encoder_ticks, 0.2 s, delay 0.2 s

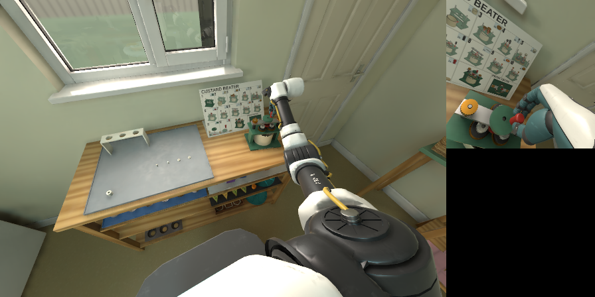R joints 44 37 64 21 -74 9, 574 -575 1063, 1 -2 -100, 90 -44 2, 10, tips 14 34 124, 23 59 125, 6 59 125, -10 43 55, -22 42 50. Torso joints 441. Base. Head -25 48. Camera 64 -39 1542, 60 -28 -75, -42 -91 0
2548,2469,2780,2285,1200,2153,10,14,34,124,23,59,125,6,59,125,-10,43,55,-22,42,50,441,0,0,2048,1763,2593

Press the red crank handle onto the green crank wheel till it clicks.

2543,2468,2774,2285,1211,2152,0,16,51,118,22,49,122,5,51,122,-10,43,56,-21,41,51,441,0,0,2048,1763,2593
